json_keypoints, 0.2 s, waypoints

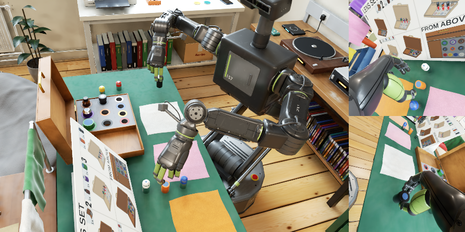R 303 -286 862, -1 1 -100, 75 66 0, 26, tips 16 25 124, 24 66 125, 7 66 126, -10 41 57, -22 41 52. L 627 154 889, 0 -1 -100, -96 -28 0, 50, tips 15 -14 124, 24 -79 126, 6 -79 125, -10 -40 66, -21 -39 59. Base. Camera 991 526 1635, -51 -51 -69, -76 65 8
{"right": {"points": [304.4, -287.3, 982.3, 286.1, -301.4, 862.3, 320.7, -270.9, 862.3], "thumb": [15.5, 24.9, 124.4], "index": [23.9, 66.1, 125.2], "middle": [6.6, 65.9, 125.8], "ring": [-9.7, 40.7, 57.3], "little": [-21.6, 41.1, 52.1]}, "left": {"points": [626.4, 154.2, 1009.1, 593.3, 143.8, 889.0, 660.4, 163.3, 889.2], "thumb": [15.0, -14.1, 124.3], "index": [23.9, -78.9, 125.6], "middle": [6.1, -79.1, 125.4], "ring": [-9.9, -40.1, 66.2], "little": [-21.2, -39.2, 59.2]}, "base": [0.0, 0.0, 0.000]}

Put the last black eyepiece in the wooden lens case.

{"right": {"points": [318.9, -284.1, 1014.7, 306.0, -293.4, 894.7, 329.6, -272.5, 894.7], "thumb": [16.5, 38.0, 121.4], "index": [23.4, 61.1, 124.1], "middle": [6.5, 59.1, 123.6], "ring": [-9.7, 41.3, 56.5], "little": [-21.2, 41.1, 52.0]}, "left": {"points": [626.5, 154.5, 1009.1, 593.6, 144.0, 889.1, 660.2, 163.4, 889.2], "thumb": [15.2, -14.2, 123.9], "index": [23.9, -78.2, 125.5], "middle": [6.2, -78.3, 124.9], "ring": [-10.0, -40.2, 65.8], "little": [-20.6, -39.3, 59.9]}}
